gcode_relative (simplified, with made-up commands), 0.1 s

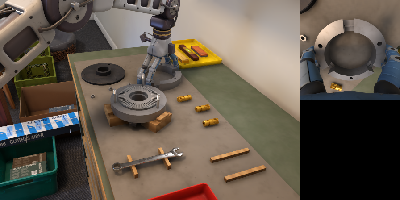R 959 386 25, 0 0 -100, 86 51 0, 126, tips 19 -82 140, 18 85 139, -18 86 138, -18 -84 139. Base. Camera 617 -377 483, 31 77 -56, 94 -35 4

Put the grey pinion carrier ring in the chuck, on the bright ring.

G91 G1 X-0.3 Y-0.4 Z9.2
